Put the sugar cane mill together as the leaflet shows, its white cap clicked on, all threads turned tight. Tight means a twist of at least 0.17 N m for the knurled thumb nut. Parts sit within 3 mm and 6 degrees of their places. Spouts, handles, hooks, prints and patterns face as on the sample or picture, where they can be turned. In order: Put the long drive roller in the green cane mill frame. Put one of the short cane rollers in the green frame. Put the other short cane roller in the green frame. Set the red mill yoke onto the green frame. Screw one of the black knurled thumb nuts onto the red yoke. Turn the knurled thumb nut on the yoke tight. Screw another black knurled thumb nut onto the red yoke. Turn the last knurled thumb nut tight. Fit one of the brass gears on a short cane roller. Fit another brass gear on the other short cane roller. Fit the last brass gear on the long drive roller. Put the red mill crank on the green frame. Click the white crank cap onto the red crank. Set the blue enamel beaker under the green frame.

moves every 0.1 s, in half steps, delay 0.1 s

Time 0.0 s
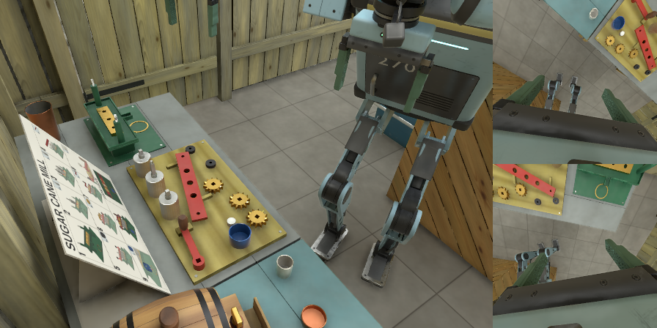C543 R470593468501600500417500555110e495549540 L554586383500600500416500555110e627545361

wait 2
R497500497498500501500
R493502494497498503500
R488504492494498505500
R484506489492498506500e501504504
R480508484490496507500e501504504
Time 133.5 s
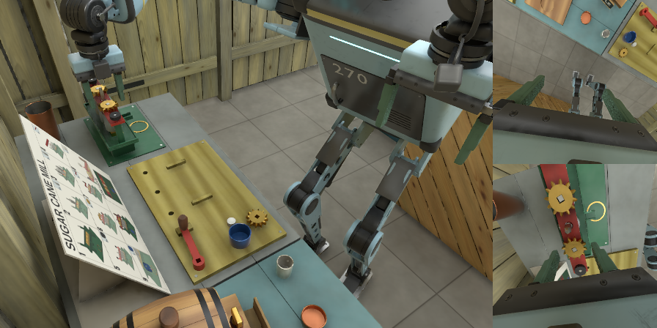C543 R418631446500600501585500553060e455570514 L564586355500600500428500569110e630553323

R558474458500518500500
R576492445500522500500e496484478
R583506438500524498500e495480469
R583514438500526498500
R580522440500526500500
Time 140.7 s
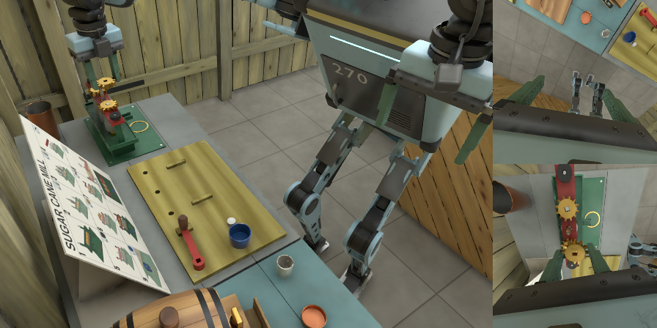C543 R415621453501600500572499569046e457568518 L564586355500600500428500569110e630553323

R487522509
R498518502
hold
hold
hold
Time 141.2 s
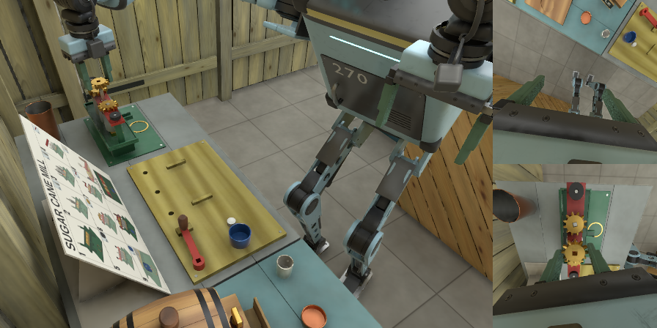C543 R411625456501600501569499573046e456569518 L564586355500600500428500569110e630553323

hold
R500502498e502492500
R500508498500498500500
R500512498
R500514498
R500514500
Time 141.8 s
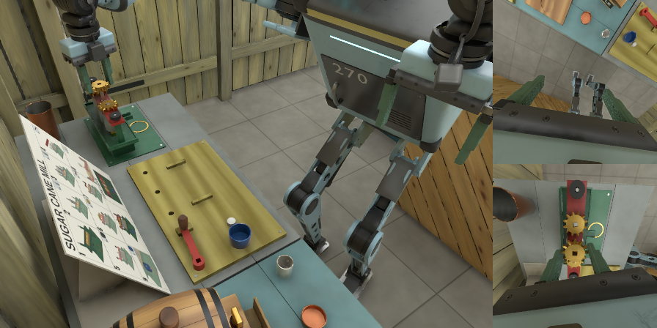C543 R411627456501600501568499573046e456569518 L564586355500600500428500569110e630553323

R500516500
R500520500
R500520500
R500518500
R500518500
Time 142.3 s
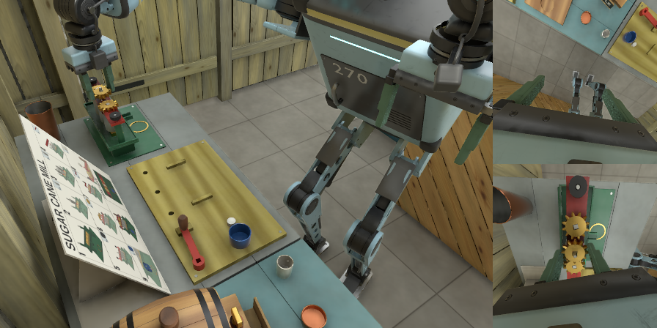C543 R411632456501600501568499573046e456570518 L564586355500600500428500569110e630553323

R500516500
R500512500
R500506500
hold
hold
R500502500500502500514
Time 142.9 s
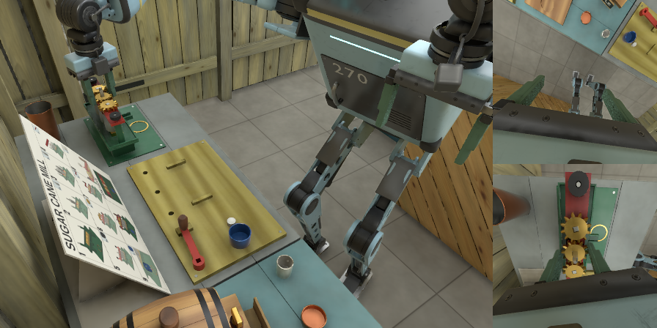C543 R411635456501600501568499573046e456571517 L564586355500600500428500569110e630553323

hold
hold
hold
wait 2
R500484498
R505468494500500500470
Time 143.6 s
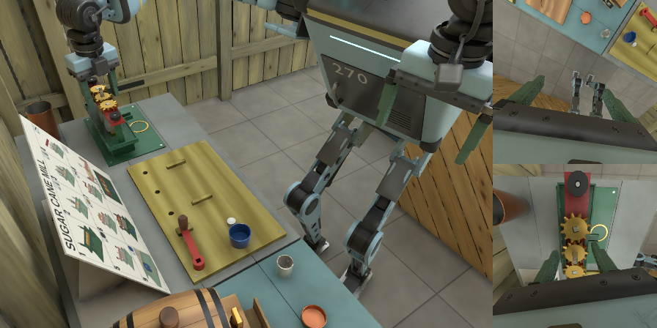C543 R411635456501600501569499573060e456571517 L564586355500600500428500569110e630553323

R514462479
R528466461500504500500
R542484438500508500500
R552502421500510500500e490486459
R557514413500510500500e487484444
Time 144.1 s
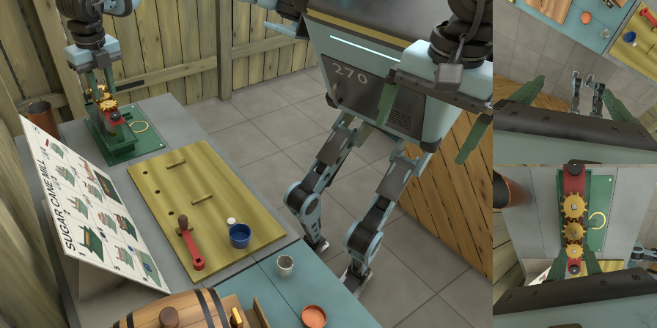C543 R417628447500600501571499571030e455569514 L564586355500600500428500569110e630552323

R557516413500510500500e490484443
R559518413498508500500
R559520413498508500500
R557520415500510500500
R557520415500510500500
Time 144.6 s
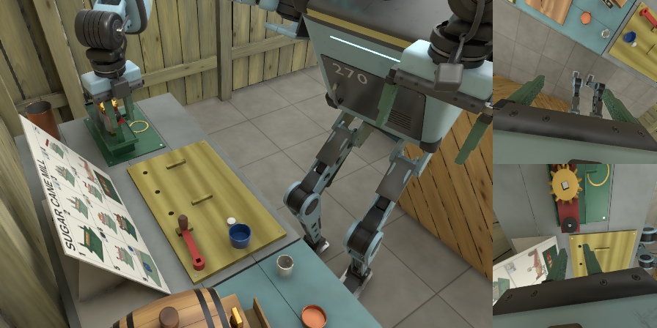C543 R433632424500600501577499564030e452566498 L564586355500600500428500569110e630553323

R557520413498510500500e502494422
R557520413498510500500
R557518415500508500500
R557520415500508500500
R557520413498510500500
